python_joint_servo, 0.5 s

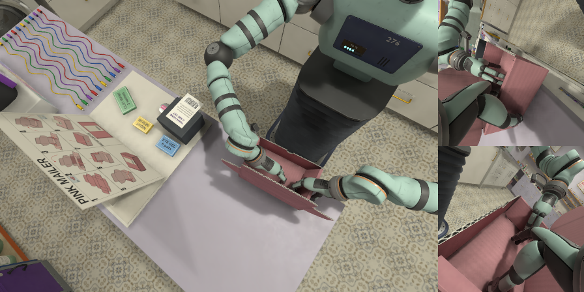R joints 71 41 -59 86 119 -73 -26, 510 -37 863, 1 2 -100, -9 100 2, 81, tips 14 -9 103, 18 89 104, 3 91 105. L joints 70 57 -65 111 81 -58 -4, 514 97 877, 38 12 -92, -13 99 8, 31, tips 13 -27 105, 18 -72 105, 4 -68 105. Torso joints 211. Base. Camera 698 -23 1591, -21 -26 -94, -61 79 -9
right.servo_j([1.236, 0.718, -1.029, 1.500, 2.071, -1.279, -0.458])
right.gripper.move(0.081)
right.move_thumb(0.014, -0.009, 0.103)
right.move_index(0.018, 0.089, 0.104)
right.move_middle(0.003, 0.091, 0.105)
left.servo_j([1.216, 1.000, -1.129, 1.939, 1.416, -1.012, -0.064])
left.gripper.move(0.031)
left.move_thumb(0.013, -0.027, 0.105)
left.move_index(0.018, -0.072, 0.105)
left.move_middle(0.004, -0.068, 0.105)
torso.move(0.211)
base.move(0.000, 0.000, 0.000)

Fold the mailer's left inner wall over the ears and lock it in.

right.servo_j([1.236, 0.712, -1.038, 1.491, 2.065, -1.284, -0.458])
right.move_thumb(0.013, -0.006, 0.103)
right.move_middle(0.004, 0.087, 0.107)
left.servo_j([1.095, 1.055, -1.052, 1.951, 1.417, -0.789, -0.212])
left.gripper.move(0.000)
left.move_thumb(0.016, -0.052, 0.094)
left.move_index(0.017, -0.054, 0.103)
left.move_middle(0.004, -0.059, 0.103)
